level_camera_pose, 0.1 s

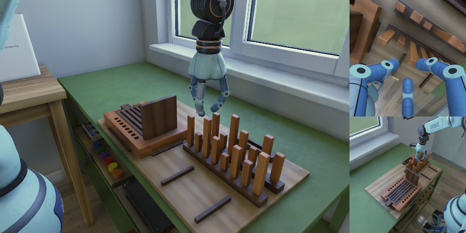R 75 272 550, -2 100 1, 58 2 -81, 31, tips 0 -24 147, 20 12 146, -21 12 146. Base. Camera 466, -1 47 88, 100 2 0
R519568388498600501558502419031t500500500i500500500m500500500 B500500500

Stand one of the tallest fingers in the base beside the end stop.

R520574387499600501559501419032m499500500
